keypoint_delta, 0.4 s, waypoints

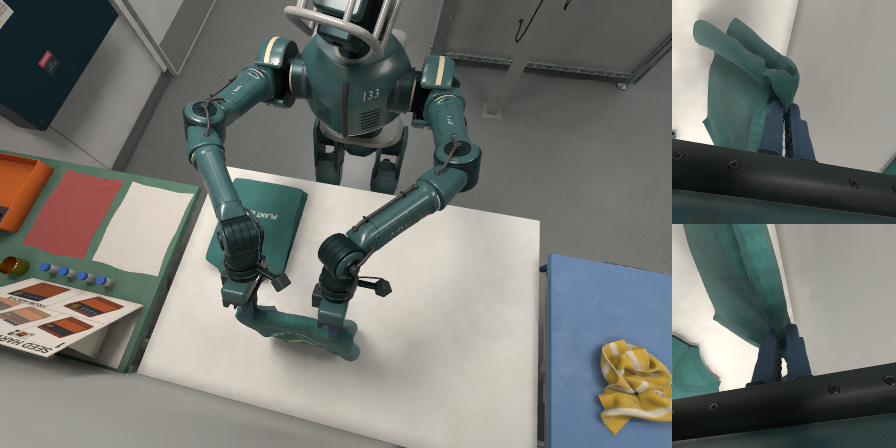R -226 706 72, -11 84 -53, -18 -54 -82, 7. L -48 706 35, -11 85 -52, -18 -53 -83, 5. Base. Camera 1886, -6 93 35, 100 6 0

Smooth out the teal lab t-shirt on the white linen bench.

R500500500499497497501502504 L500500500501502504499497496 B492430501
